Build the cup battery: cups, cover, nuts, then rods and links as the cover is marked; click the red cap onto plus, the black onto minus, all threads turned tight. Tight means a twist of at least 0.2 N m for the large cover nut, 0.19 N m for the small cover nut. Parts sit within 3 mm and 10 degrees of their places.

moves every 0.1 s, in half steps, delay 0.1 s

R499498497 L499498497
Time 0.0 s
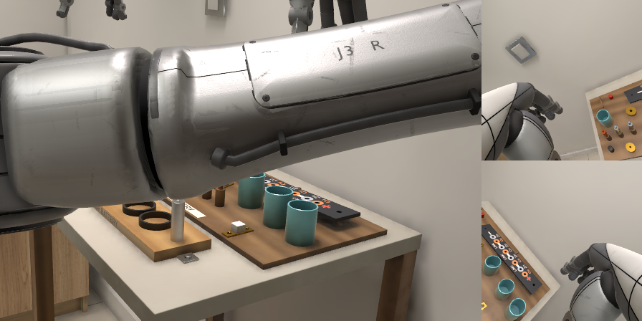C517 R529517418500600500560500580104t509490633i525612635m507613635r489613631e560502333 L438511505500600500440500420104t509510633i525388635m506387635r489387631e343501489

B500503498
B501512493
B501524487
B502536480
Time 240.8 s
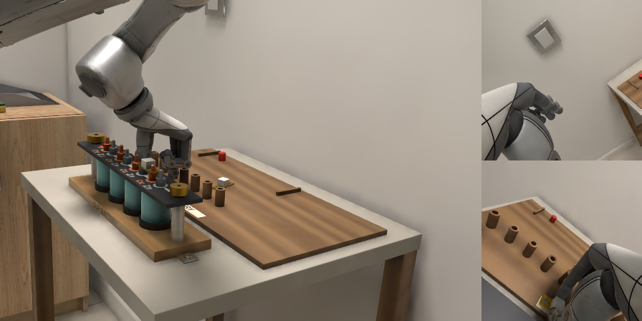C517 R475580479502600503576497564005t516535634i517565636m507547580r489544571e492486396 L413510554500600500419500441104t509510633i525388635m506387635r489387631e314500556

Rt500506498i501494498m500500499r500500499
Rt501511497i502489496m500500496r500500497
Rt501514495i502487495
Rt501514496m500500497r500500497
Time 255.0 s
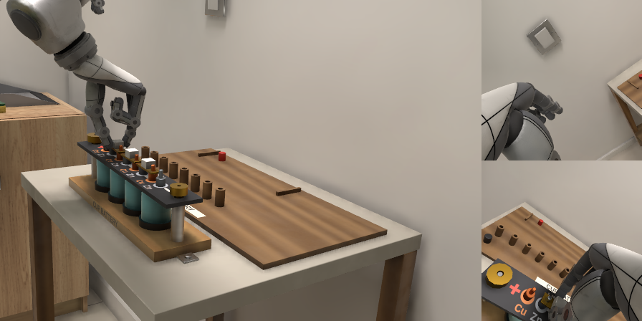C517 R457559465502600501585497553005t516537634i517567635m507548568r489547560e483468392 L413510554500600500419500441104t509510633i525388635m506387635r489387631e315500556

Rt500498500i499502500
Rt499497500i499504500
Ri500503500
R499494497t500497500i500501500m500500502r500498503
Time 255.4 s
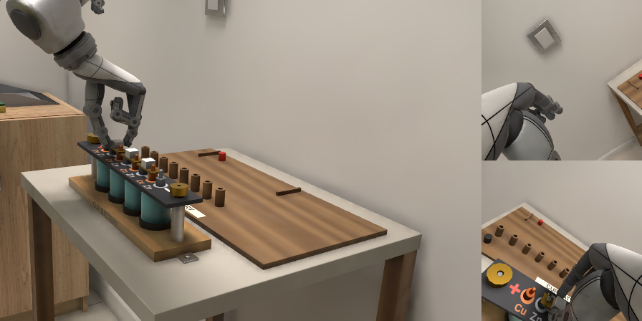C517 R457559465502600501585497553009t516534634i516571635m507548568r489547560e483468392 L413510554500600500419500441104t509510633i525388635m506387635r489387631e315500556

R499482497i500499500m500497505r500497507
R502470501m500499508r500497507
R513470515r500499506
R524478534t500497500i500501500m500500504r500500504
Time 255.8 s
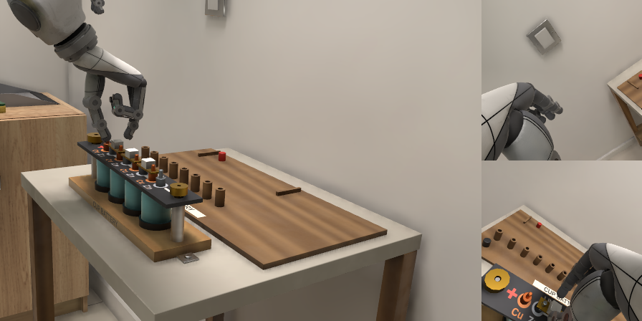C517 R458555466502600502585497553010t516532634i517570635m507547576r489544568e483467390 L413510554500600500419500441104t509510633i525388635m506387635r489387631e314500556

R541494558500498500500m499500502r500500503e503512521
R554506577m499500502e507522537
R562514588501496498500m500500502r500500501e509532546
R563518590m500500502
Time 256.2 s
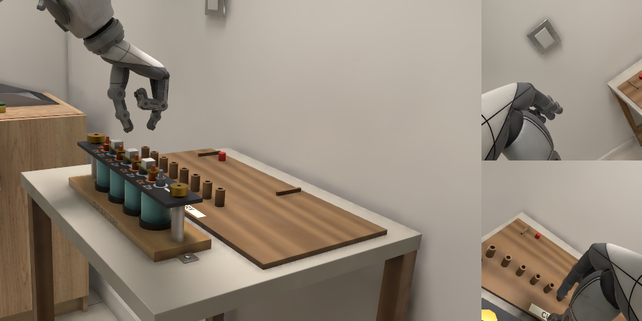C517 R468555481502600501584498554013t515530634i517571635m507546578r489544571e484471396 L413510554500600500419500441104t509510633i525388635m506387635r489387631e315500556

R564522589503498499500m500501502
R563524586503498499500
R562526588
R562528588503496499500
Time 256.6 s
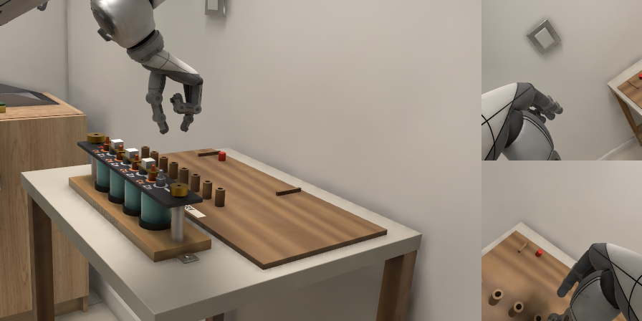C517 R481560500502600500583498556013t515530634i517571635m507547580r489544571e485480407 L413510554500600500419500441104t509510633i525388635m506387635r489387631e315500556

R562530588
R562530588
R558530583504498497500
R552532576
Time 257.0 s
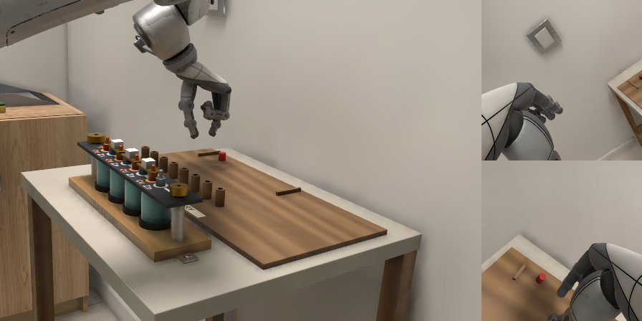C517 R493566518502600500582498557013t515530634i517571635m507547580r489544571e484491420 L413510554500600500419500441104t509510633i525388635m506387635r489387631e315500556

R541528558
R528524538503498499500
R514512518
R503504504
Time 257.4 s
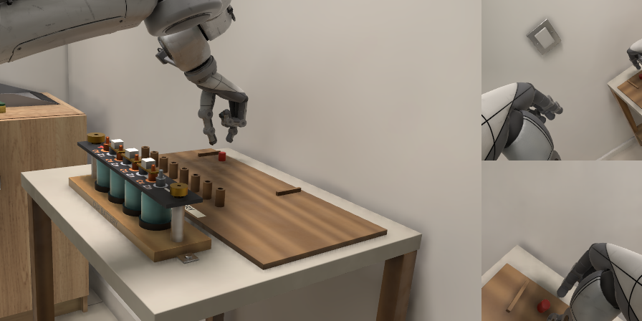C517 R500571528502600501581498558013t515530634i517571635m507547580r489544571e482499427 L413510554500600500419500441104t509510633i525388635m506387635r489387631e314500556

hold
R499498497503500499500
R499498497
hold
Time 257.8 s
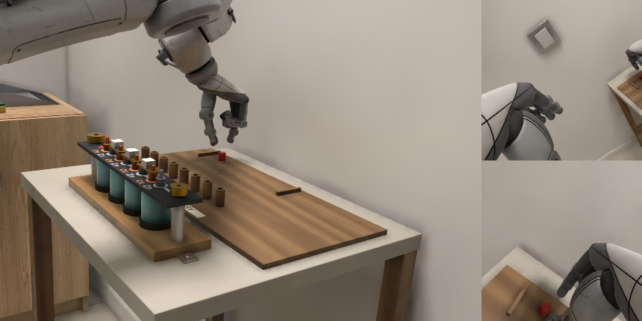C517 R499571528503600502581497558013t515530634i517571635m507547580r489544571e482499427 L413510554500600500419500441104t509510633i525388635m506387635r489387631e314500556

R499500497
R501508503
R501518507
R499526506
R499528502
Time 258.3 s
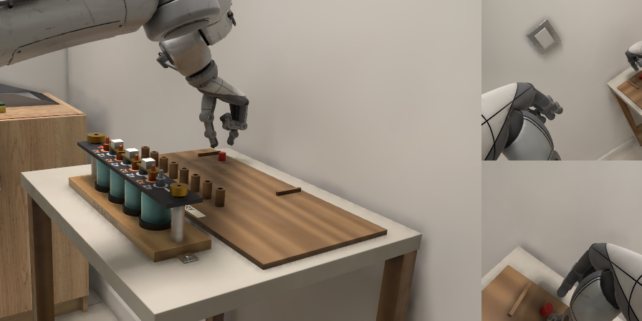C517 R500574529503600502581497558013t515530634i517571635m507547580r489544571e482501428 L413510554500600500419500441104t509510633i525388635m506387635r489387631e314500556

R499526497
R500522496
R500514496
hold
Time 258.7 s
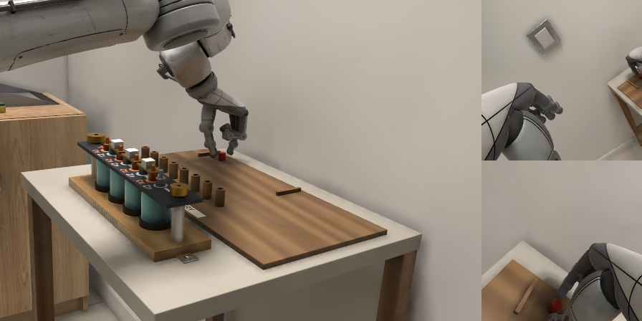C517 R500579529503600502581497558013t515530634i517571635m507547580r489544571e482504429 L413510554500600500419500441104t509510633i525388635m506387635r489387631e315500556

hold
Ri500499500
Rt501503500i500496500
hold
Rt500503501i500496500
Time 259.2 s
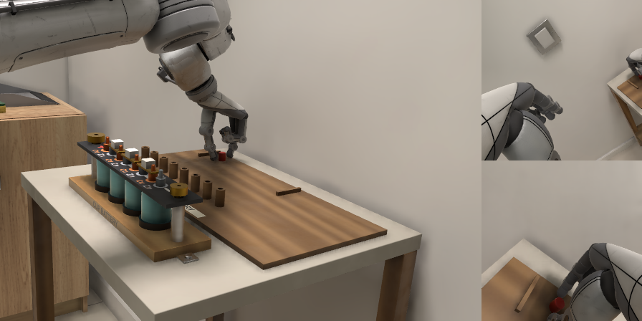C517 R500580529503600502581497558011t515531634i517569635m507547580r489544571e482504429 L413510554500600500419500441104t509510633i525388635m506387635r489387631e314500556

Rt500502501i500496500
Rt500503500i500495500
R499498497t501505500i500495500
Rt501505500i501495500
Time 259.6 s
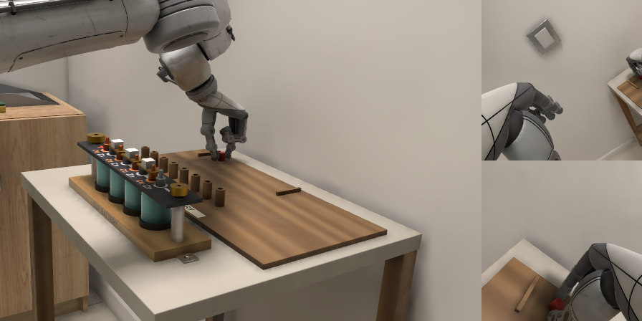C517 R500580529503600502581497558005t516534634i517564636m507547580r489544571e482504429 L413510554500600500419500441104t509510633i525388635m506387635r489387631e314500556

Rt500503499i500497499
Rt500508497i501491497m500500498r500500498
Rt501513495i502487494m500500496r500500497
R499498497t501514496i502487495r500500497
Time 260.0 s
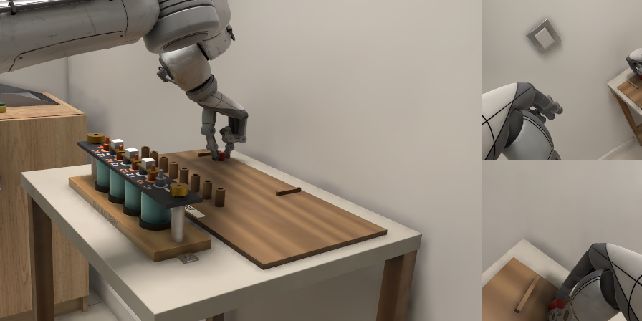C517 R500580529503600502581497558003t516536634i517563635m507547579r489544570e482504429 L413510554500600500419500441104t509510633i525388635m506387635r489387631e314500556

Rt501515496i502487496m500500497r500500497
Rt501514496i502487496m500500497r500500497
Rt501514496m500500497r500500497
Rt501514496m500500497r500501497
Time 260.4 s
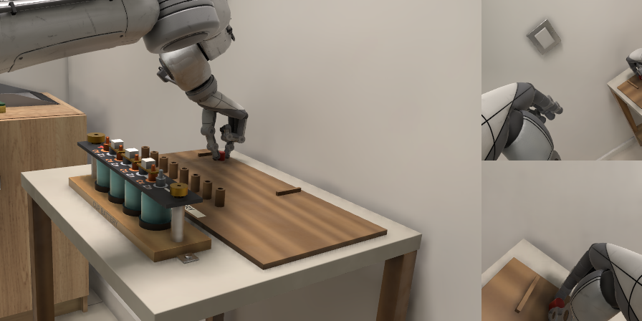C517 R500580529503600502581497558002t516536634i517562636m507548575r489544566e482504429 L413510554500600500419500441104t509510633i525388635m506387635r489387631e314500556

Rt501514496m500500497r500501497
Rt501514496m500500497r500501497
Rt501514496m500500497
Rt501514496m500500497r500501498
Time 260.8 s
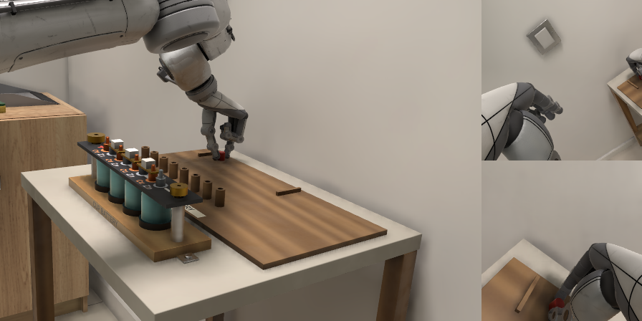C517 R500580529503600502581497558002t516536634i517562636m507548571r489545562e482504429 L413510554500600500419500441104t509510633i525388635m506387635r489387631e314500556

R500496496t501514496m500501497
Rt501514496r500501499
Rt501514496
Rt501514496
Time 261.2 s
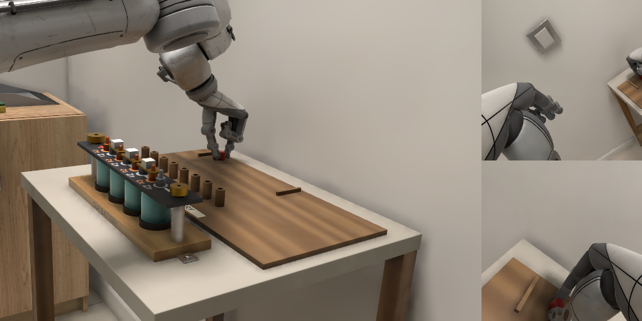C517 R500579529503600502581497558003t516536634i517562636m507549568r489546560e482504429 L413510554500600500419500441104t509510633i525388635m506387635r489387631e314500556

Rt501514496
R499494497t501514496
R499486497t501514496
R494468490t501514496
R482448478t501514496
R466434459t501514496e503444470
